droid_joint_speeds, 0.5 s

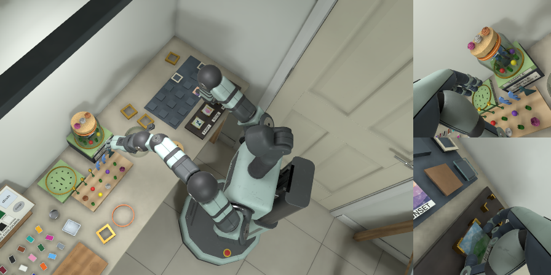R joints 127 7 -25 134 22 7 90, 267 -454 21, 0 0 -100, -31 -95 0, 26, tips 13 13 91, 14 65 91, 5 37 55, -8 35 48. L joints 152 -5 32 93 29 -22 7, 561 37 267, 0 0 -100, -100 0 0, 81, tips 13 10 103, 18 -89 104, 3 -89 105, -11 -90 102. Torso joints 703. Base. Camera 278 449 1526, -1 -41 -91, -95 -28 14

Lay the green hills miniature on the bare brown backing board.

[0.00, 0.00, 0.00, 0.00, 0.00, 0.00, 0.00, 0.66, 0.000, -0.010, 0.002, -0.001, 0.012, 0.002, 0.000, 0.000, 0.000, 0.000, 0.000, 0.000, 0.00, 0.00, 0.00, 0.00, 0.00, 0.00, 0.00, 0.00, 0.000, 0.000, 0.000, 0.000, 0.000, 0.000, 0.000, 0.000, 0.000, 0.000, 0.000, 0.000, 0.000, 0.000, 0.000, 0.000]
